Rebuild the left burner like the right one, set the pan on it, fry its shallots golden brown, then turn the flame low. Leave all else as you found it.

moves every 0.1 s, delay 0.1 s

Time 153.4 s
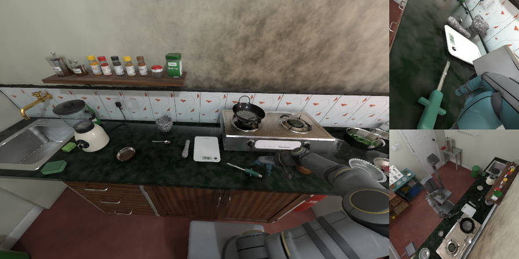C541 R590659348499600500424500565057t513492604i513587605m505537562e591572269 E503541

R500531503
R500522501
R500515500
hold
hold
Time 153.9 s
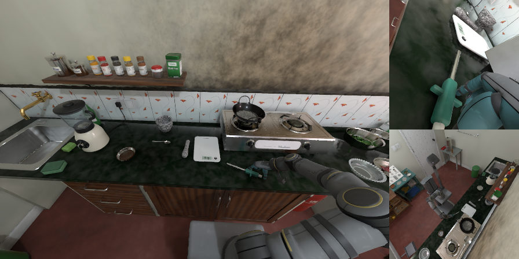C541 R590670349500600500424500564057t513493604i513587605m505537562e595578272 E503541

hold
Rt500506501i500496501
Rt500507501i500495501
Ri501494500
Rt500499500i501495500
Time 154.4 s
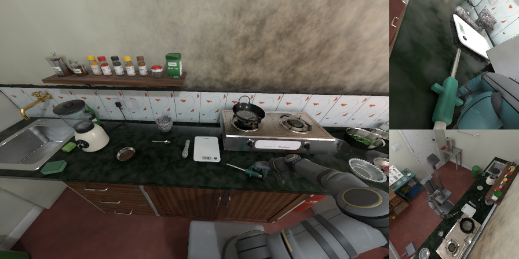C541 R590670349500600500424500564050t513497605i512582606m505537562e596579272 E503541

Ri500496500
Rt500504501i500496501
Rt500514501i500489501m500500498
Rt500521501i501482501m500500497
Rt500520500i501481500
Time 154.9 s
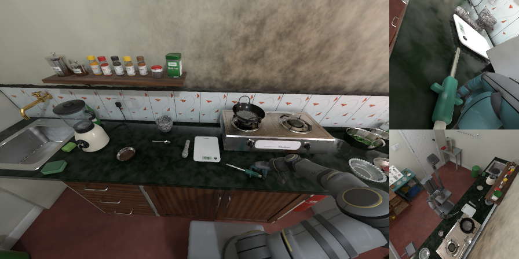C541 R590670349500600500424500564045t513500605i513577606m505537561e596579273 E503541

Ri501481500m500500497
Rt501517500
Ri501481499m500500497
hold
hold
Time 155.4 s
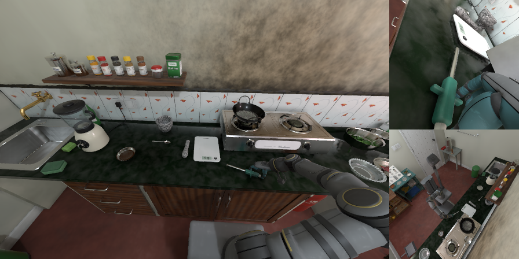C541 R590670349500600500424500564041t513502605i513575606m505537557e596579272 E503541

R500496500t500517499i501483499m500500498
R500491500
R500481500
R500471500t501518500m500500498
R501457499
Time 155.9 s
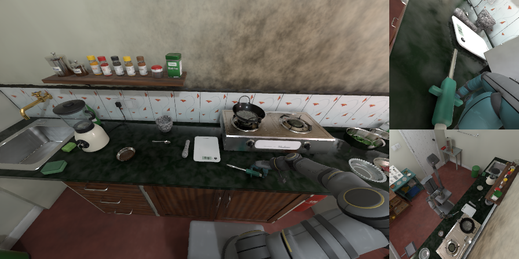C541 R590667349500600500424500564041t513502605i513574606m505537555e595577272 E503541

R502446499
R503436499
R503431499
R504429499
R505429499499500501500
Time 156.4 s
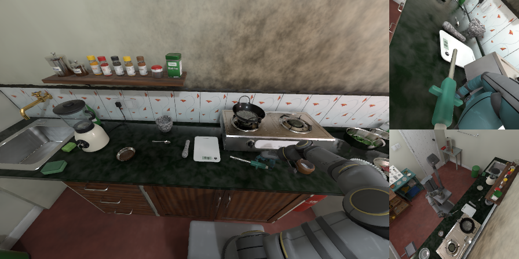C541 R591644349501600500424500565041t513502605i513574606m505537553e588568268 E503541

R512433497499502502500
R519440495498503503500
R521454494498504504500
R519468495498503504500
R513482497
